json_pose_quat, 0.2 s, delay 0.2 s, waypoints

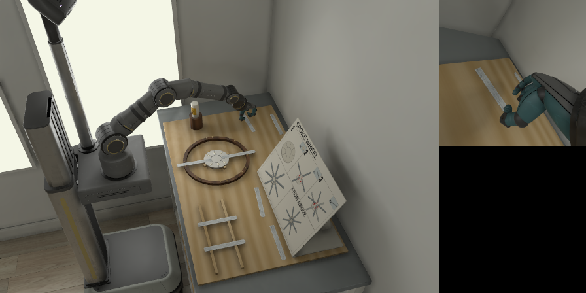R 654 170 61, -1 1 -100, 94 34 -1, 15, tips 14 20 90, 14 58 91, 5 36 62. Base. Camera 199 -1287 1330, 16 71 -69, 97 -23 -2
{"arm": {"position": [0.654, 0.170, 0.061], "rotation": [0.007, -0.576, -0.817, 0.001], "gripper": 0.015, "thumb": [0.014, 0.020, 0.090], "index": [0.014, 0.058, 0.091], "middle": [0.005, 0.036, 0.062]}, "base": [0.000, 0.000, 0.000]}

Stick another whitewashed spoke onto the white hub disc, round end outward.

{"arm": {"position": [0.670, 0.199, 0.033], "rotation": [0.002, -0.658, -0.753, 0.001], "gripper": 0.016, "index": [0.015, 0.058, 0.091], "middle": [0.005, 0.037, 0.062]}}
